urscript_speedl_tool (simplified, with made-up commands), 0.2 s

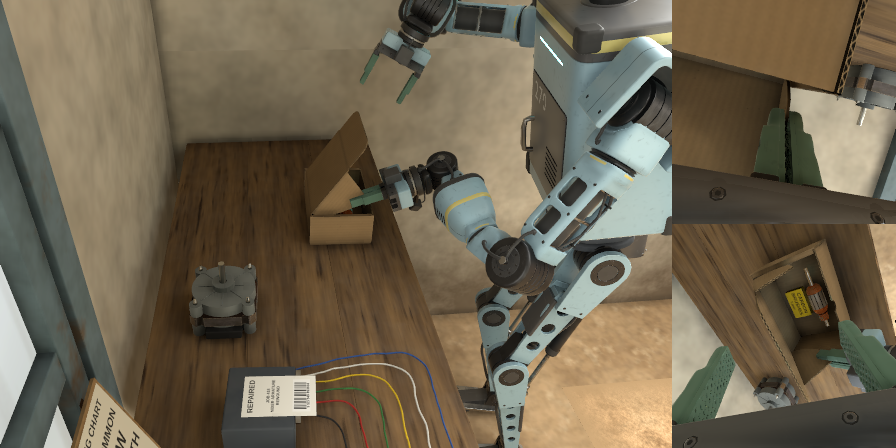R 124 500 1246, -43 90 -5, 90 43 -10, 87. L 66 699 1073, -94 31 -14, 15 3 -99, 2. Base. Camera 812, 2 58 81, 100 -3 0

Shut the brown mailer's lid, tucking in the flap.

right: speedl(in_tool([-0.124, -0.128, 0.054, -0.20, 0.03, -0.76]), a=5)
right: rq_move(54)
left: speedl(in_tool([0.000, 0.000, 0.000, 0.00, 0.00, 0.00]), a=5)
left: rq_move(255)
set_base([0.000, 0.000, 0.00])
